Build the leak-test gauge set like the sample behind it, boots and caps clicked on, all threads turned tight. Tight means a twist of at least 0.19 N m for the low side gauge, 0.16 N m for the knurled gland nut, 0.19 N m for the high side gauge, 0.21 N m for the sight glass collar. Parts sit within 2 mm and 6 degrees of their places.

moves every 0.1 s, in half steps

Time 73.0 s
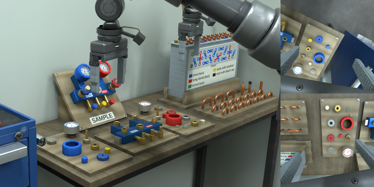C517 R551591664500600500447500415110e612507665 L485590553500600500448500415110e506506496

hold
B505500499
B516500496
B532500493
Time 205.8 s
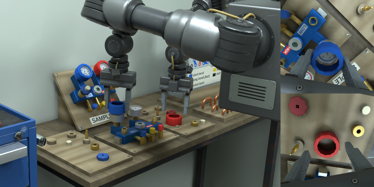C517 R540638645500600500593500464071e573537686 L489627615500600500404500527058e480536559

L500520500
R500500500 L500528500
L500536500
L500538500
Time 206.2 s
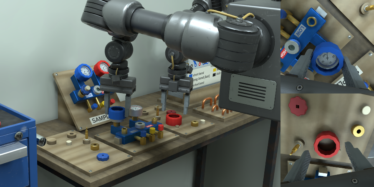C517 R540638645500600500593500464071e573537686 L489633615500600500404500527058e480540560

L502532499
L502530499
L500532500
L502534499
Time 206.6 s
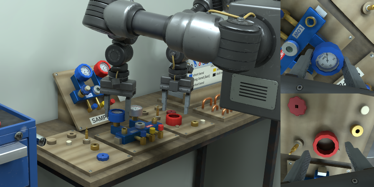C517 R540638645500600500593500464071e573537686 L489634615499600500404499527058e480541560

hold
hold
hold
L502516499
L502504499
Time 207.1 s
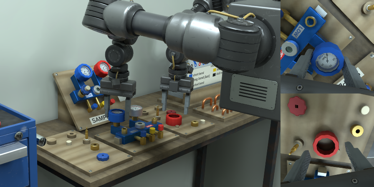C517 R540638645500600500593500464071e573537686 L489635615499600501404499527058e480541560

L502498499
L502496499
hold
hold
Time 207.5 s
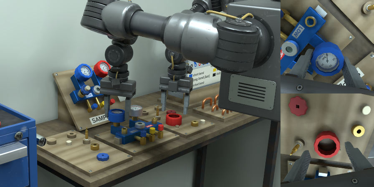C517 R539638645500600500593500464071e573537686 L489635615500600500404500527058e479541560

L502494499
hold
hold
R500516500 L502496499
R500532500 L502498499499500498511
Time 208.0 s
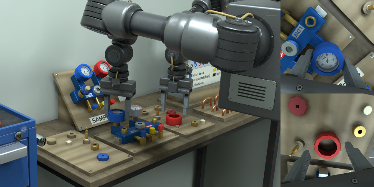C517 R539640646500600500593500464071e573538686 L489635615500600500404500527058e479541560

R500542500
R501538502
R502526499
R500512500
